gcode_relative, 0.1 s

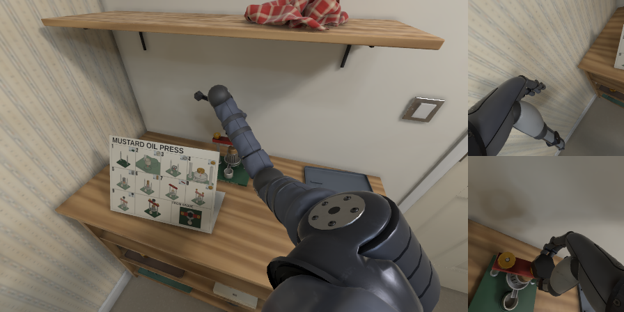R 576 -552 216, 0 0 -100, 22 -97 0, 42, tips 10 17 124, 25 74 125, 7 76 126, -10 43 56, -22 42 51. L 556 253 427, 0 0 -100, -100 0 0, 96, tips 15 12 123, 21 -106 124, 4 -106 125, -13 -107 122, -28 -104 102. Base. Head -47 41. Camera 108 -61 669, 51 -55 -66, -73 -68 0

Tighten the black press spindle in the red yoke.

T1 G91 G1 X0.1 Y0.1 Z0.5 A0.0 B0.0 C0.0 S27.6
T1 M100 (thumb) -5.5 -6.7 2.1
T1 M100 (index) 0.9 2.8 0.4
T1 M100 (middle) 0.2 3.9 1.0
